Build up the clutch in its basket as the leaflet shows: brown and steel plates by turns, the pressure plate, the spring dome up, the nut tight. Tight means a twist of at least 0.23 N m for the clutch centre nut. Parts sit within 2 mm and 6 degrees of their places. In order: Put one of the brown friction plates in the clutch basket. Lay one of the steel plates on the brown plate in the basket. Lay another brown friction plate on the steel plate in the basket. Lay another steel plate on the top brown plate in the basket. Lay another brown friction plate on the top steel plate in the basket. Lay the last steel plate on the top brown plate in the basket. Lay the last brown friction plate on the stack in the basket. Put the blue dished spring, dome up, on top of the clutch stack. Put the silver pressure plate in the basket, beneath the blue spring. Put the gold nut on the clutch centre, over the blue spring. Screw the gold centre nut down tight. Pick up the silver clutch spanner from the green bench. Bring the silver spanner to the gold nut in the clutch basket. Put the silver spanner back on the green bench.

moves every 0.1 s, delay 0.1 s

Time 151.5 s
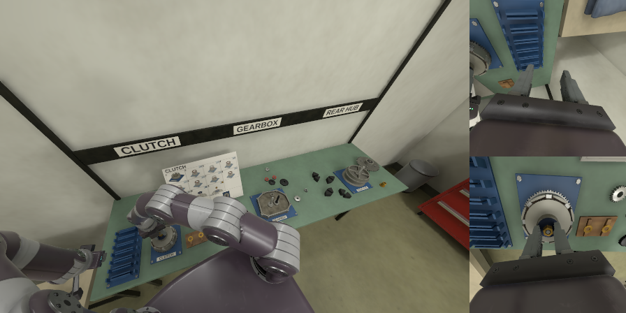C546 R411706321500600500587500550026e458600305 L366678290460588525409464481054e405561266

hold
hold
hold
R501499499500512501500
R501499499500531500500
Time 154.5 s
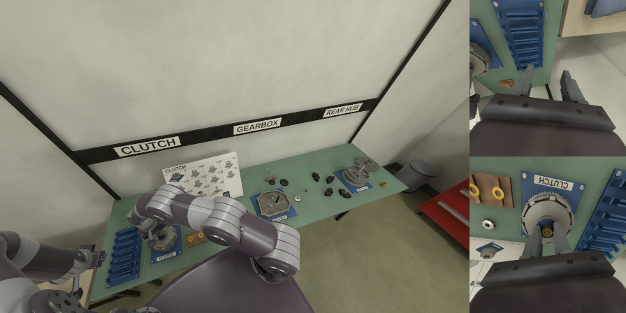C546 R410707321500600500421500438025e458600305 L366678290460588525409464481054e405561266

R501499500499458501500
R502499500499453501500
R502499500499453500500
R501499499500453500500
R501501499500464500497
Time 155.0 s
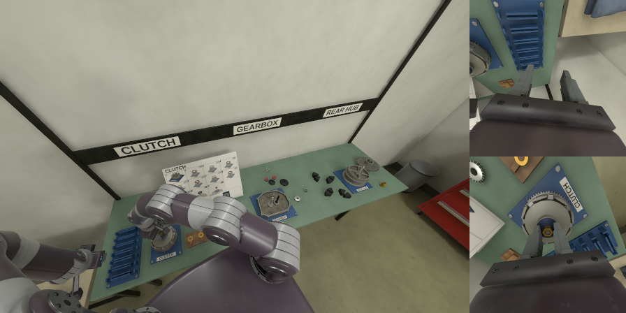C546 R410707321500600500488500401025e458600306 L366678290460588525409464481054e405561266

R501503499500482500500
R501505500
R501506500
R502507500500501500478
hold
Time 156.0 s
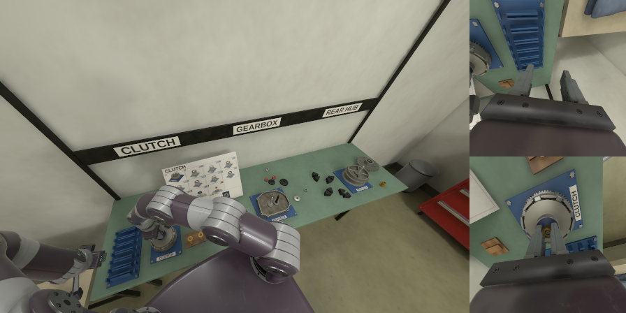C546 R409707322500600501507501400016e457602306 L365678290460588525409464481054e404561266

R502509499500547500500
R502509499500549500500
R502510499500549500500
R502510499500550500500
R502510498501550499500
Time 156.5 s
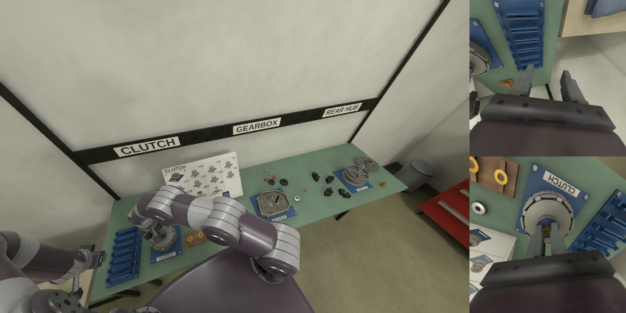C546 R409707322499600500432500427017e457602306 L365678290460588525409464481054e404561266

R502510498501550499500
R502511498500550500500
R501511498500548500500
R501511498500542500500
R501511497500532500500
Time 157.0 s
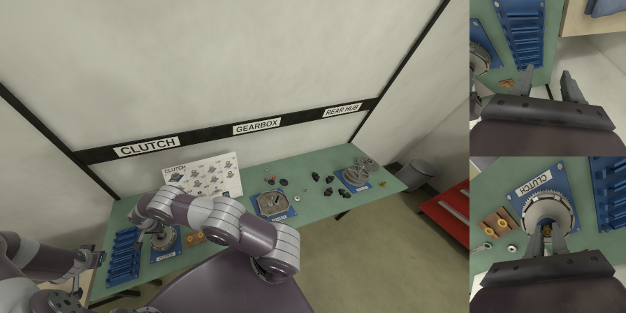C546 R409707322500600501401500511019e456602306 L365678290460588525409464481054e404561266

R501511497500519500500
hold
hold
R501511498499501500500
hold
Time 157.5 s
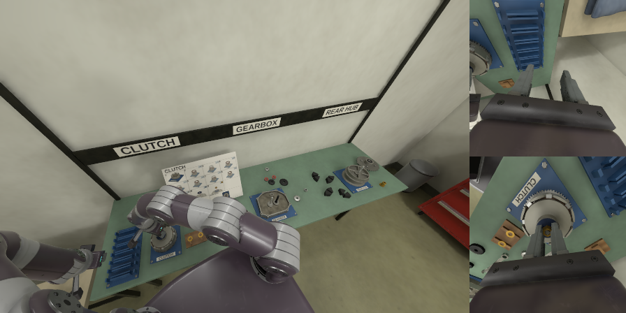C546 R409707322500600501404499527017e457602306 L365678290460588525409464481054e404561266

hold
R500511498500505500500
R500512498500510500500
R500513498499512500500
R500513498499513500500
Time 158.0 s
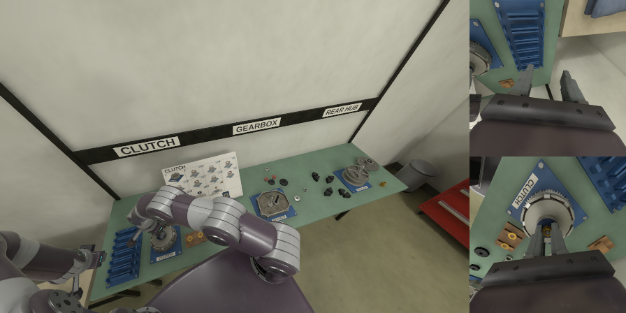C546 R409707322500600501406499535017e456602306 L365678290460588525409464481054e404561266

R500513498500515500500
R500513498500517500500
R500513498500518500500
R500513498499518500500
R500513498499513500500
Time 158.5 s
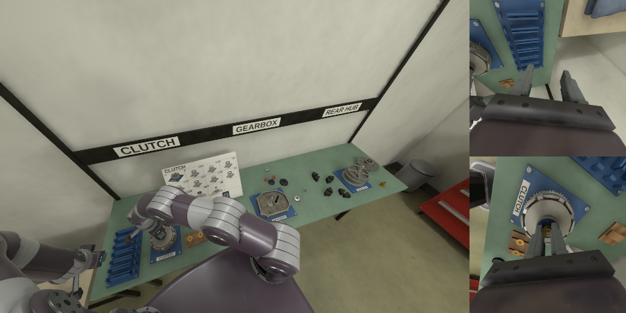C546 R409707322500600501418499558017e456602306 L365678290460588525409464481054e404561266

hold
hold
R501513499500509500500
R501514499500517500500
R500514499500521500500
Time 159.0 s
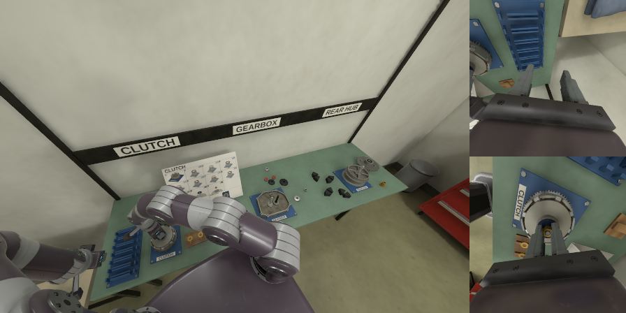C546 R409707322500600501429499571018e456602306 L365678290460588525409464481054e404561266

R500514499500520500500
R500514499500513500500
hold
hold
R501511499499502500504
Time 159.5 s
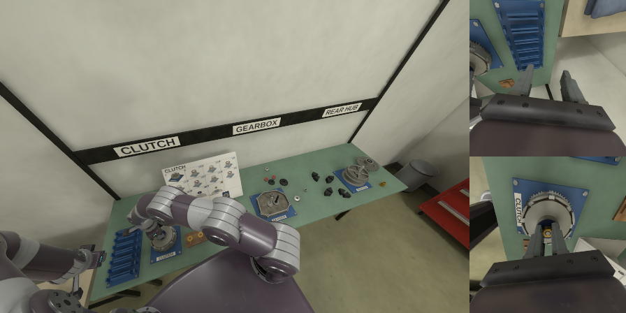C546 R409707322500600501443499582018e456602306 L365678290460588525409464481054e404561266

R501507499499502500514
R501503499
R501496500500501500504
R502487500
R502479499
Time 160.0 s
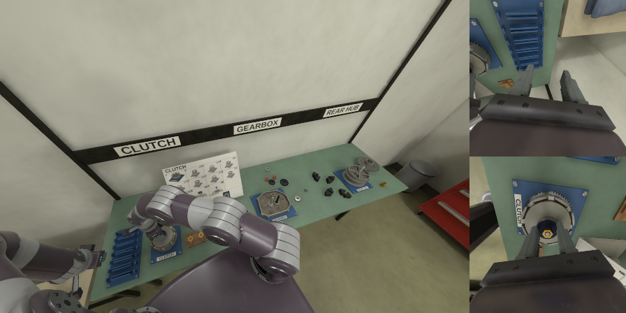C546 R410706321500600501444500583036e458601305 L366678290460588525409464481054e406561266

R502478499
R502482499499496500500
R501489500499477500500
R501496500499457500500
R501499500500447500500
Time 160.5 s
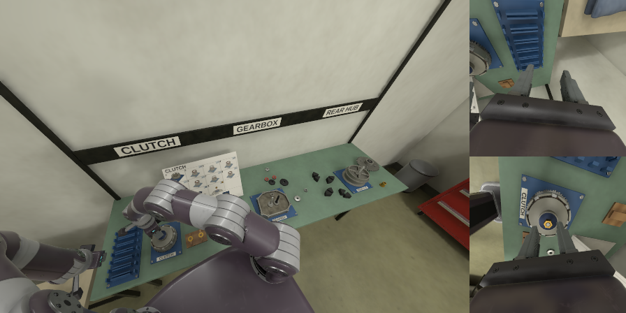C546 R410698321500600500427500568036e460594305 L366678290460588525409464481054e405561266

R501500500500445500500
R502500499499445500500
R502499499499445500500
R502499500499446500500
R502500500499448500500
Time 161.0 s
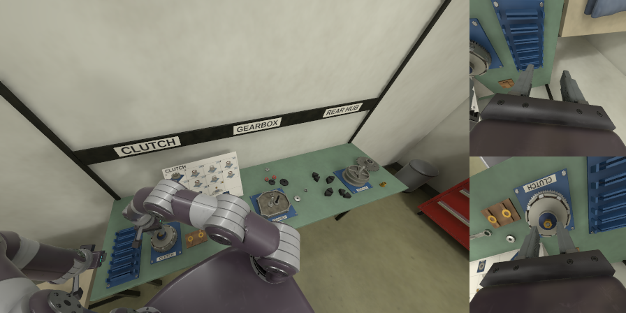C546 R410698321500600500407500464036e460594305 L366678290460588525409464481054e405561266

R509500502500464500500
R517499505500481500500
R528498509500486501500
R536498512499484500500
R540499513499482500500
